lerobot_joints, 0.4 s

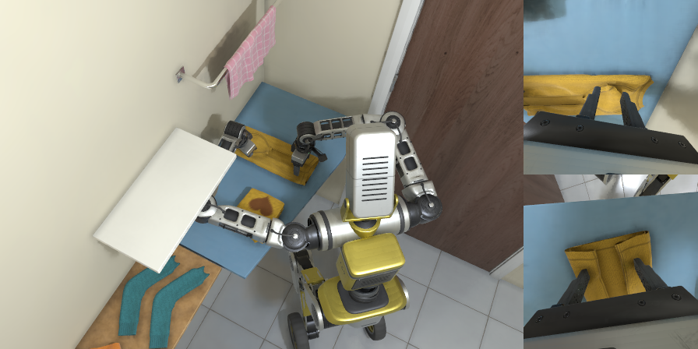R joints 106 -1 -98 84 -73 84 -146, 394 84 28, 0 0 -100, -74 67 0, 80. L joints 109 63 -99 100 -78 80 -20, 481 284 66, 22 -20 -96, 83 56 7, 36. Torso joints 229. Base. Camera -485 447 1554, 49 -11 -86, -23 -97 0
{"right_j1.pos": 105.9, "right_j2.pos": -0.8, "right_j3.pos": -98.0, "right_j4.pos": 83.5, "right_j5.pos": -73.2, "right_j6.pos": 83.8, "right_j7.pos": -145.6, "right_grip.pos": 73, "left_j1.pos": 109.0, "left_j2.pos": 63.2, "left_j3.pos": -98.7, "left_j4.pos": 99.8, "left_j5.pos": -78.5, "left_j6.pos": 79.8, "left_j7.pos": -20.1, "left_grip.pos": 33, "t1.pos": 228.5, "forward.pos": 0.0, "left.pos": 0.0, "turn_left.pos": 0.0}

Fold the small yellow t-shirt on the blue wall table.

{"right_j1.pos": 105.2, "right_j2.pos": -0.8, "right_j3.pos": -98.5, "right_j4.pos": 83.8, "right_j5.pos": -73.8, "right_j6.pos": 83.1, "right_j7.pos": -145.4, "right_grip.pos": 73, "left_j1.pos": 110.6, "left_j2.pos": 64.9, "left_j3.pos": -100.9, "left_j4.pos": 100.7, "left_j5.pos": -77.5, "left_j6.pos": 75.3, "left_j7.pos": -10.3, "left_grip.pos": 33, "t1.pos": 228.2, "forward.pos": 0.0, "left.pos": 0.1, "turn_left.pos": 0.0}
